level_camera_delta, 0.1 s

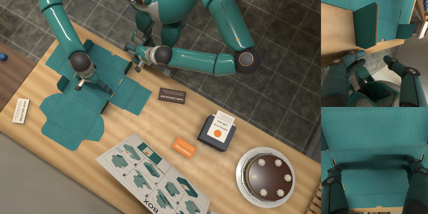R -304 1092 345, -3 100 -4, -88 -1 48, 126, tips 0 -82 142, 12 79 144, -12 80 144. L -141 1059 474, -63 70 35, -61 -72 34, 40, tips 0 29 145, 12 -28 146, -12 -28 146. Base. Camera 1105, -1 98 21, 100 1 0

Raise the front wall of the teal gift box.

R499510499500501501500t500501501m500499500 L495485492503500498501t500500500i500500500m500500500 B500500500
